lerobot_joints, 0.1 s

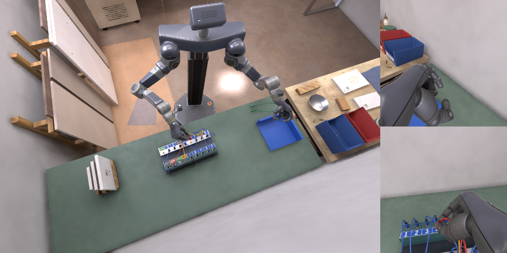R joints 54 68 -70 100 63 -52 58, 584 -127 1089, 20 66 -72, 98 -13 15, 0, tips 15 37 124, 16 55 126, 7 44 65, -10 42 58, -21 41 53. L joints 61 62 -39 105 26 -92 90, 553 431 1173, 73 -22 -64, -29 -96 0, 14, tips 17 -26 107, 18 -68 108, 7 -44 74, -10 -40 66, -22 -39 60. Torso joints 590. Base. Camera 898 -151 2131, -35 4 -94, 7 100 1
{"right_j1.pos": 54.4, "right_j2.pos": 67.5, "right_j3.pos": -69.6, "right_j4.pos": 100.0, "right_j5.pos": 62.7, "right_j6.pos": -51.8, "right_j7.pos": 57.9, "right_grip.pos": 0, "right_thumb_x.pos": 15.1, "right_thumb_y.pos": 36.7, "right_thumb_z.pos": 124.1, "right_index_x.pos": 16.2, "right_index_y.pos": 55.1, "right_index_z.pos": 125.5, "right_middle_x.pos": 6.7, "right_middle_y.pos": 44.4, "right_middle_z.pos": 65.1, "right_ring_x.pos": -9.8, "right_ring_y.pos": 42.1, "right_ring_z.pos": 58.3, "right_little_x.pos": -21.3, "right_little_y.pos": 40.9, "right_little_z.pos": 52.6, "left_j1.pos": 61.1, "left_j2.pos": 62.1, "left_j3.pos": -39.4, "left_j4.pos": 105.3, "left_j5.pos": 26.0, "left_j6.pos": -91.8, "left_j7.pos": 89.6, "left_grip.pos": 15, "left_thumb_x.pos": 17.1, "left_thumb_y.pos": -26.3, "left_thumb_z.pos": 106.6, "left_index_x.pos": 17.5, "left_index_y.pos": -67.9, "left_index_z.pos": 107.7, "left_middle_x.pos": 6.6, "left_middle_y.pos": -43.6, "left_middle_z.pos": 74.0, "left_ring_x.pos": -10.0, "left_ring_y.pos": -40.1, "left_ring_z.pos": 65.8, "left_little_x.pos": -21.7, "left_little_y.pos": -38.7, "left_little_z.pos": 59.8, "t1.pos": 589.7, "forward.pos": 0.0, "left.pos": 0.0, "turn_left.pos": 0.0}

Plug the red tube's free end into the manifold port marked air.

{"right_j1.pos": 51.3, "right_j2.pos": 72.0, "right_j3.pos": -74.6, "right_j4.pos": 100.0, "right_j5.pos": 57.7, "right_j6.pos": -59.2, "right_j7.pos": 61.8, "right_grip.pos": 0, "right_thumb_x.pos": 16.1, "right_thumb_y.pos": 45.7, "right_thumb_z.pos": 122.1, "right_index_x.pos": 18.2, "right_index_y.pos": 46.1, "right_index_z.pos": 122.5, "right_middle_x.pos": 6.7, "right_middle_y.pos": 45.4, "right_middle_z.pos": 63.1, "right_ring_x.pos": -10.7, "right_ring_y.pos": 43.0, "right_ring_z.pos": 56.9, "right_little_x.pos": -21.6, "right_little_y.pos": 41.7, "right_little_z.pos": 51.6, "left_j1.pos": 61.0, "left_j2.pos": 62.3, "left_j3.pos": -39.2, "left_j4.pos": 105.2, "left_j5.pos": 26.2, "left_j6.pos": -91.9, "left_j7.pos": 89.6, "left_grip.pos": 15, "left_thumb_x.pos": 17.8, "left_thumb_y.pos": -25.7, "left_thumb_z.pos": 106.4, "left_index_x.pos": 17.5, "left_index_y.pos": -68.4, "left_index_z.pos": 107.6, "left_middle_x.pos": 6.6, "left_middle_y.pos": -43.6, "left_middle_z.pos": 74.1, "left_ring_x.pos": -10.1, "left_ring_y.pos": -40.1, "left_ring_z.pos": 65.5, "left_little_x.pos": -21.3, "left_little_y.pos": -39.2, "left_little_z.pos": 59.4, "t1.pos": 587.9, "forward.pos": 0.0, "left.pos": 0.0, "turn_left.pos": 0.0}
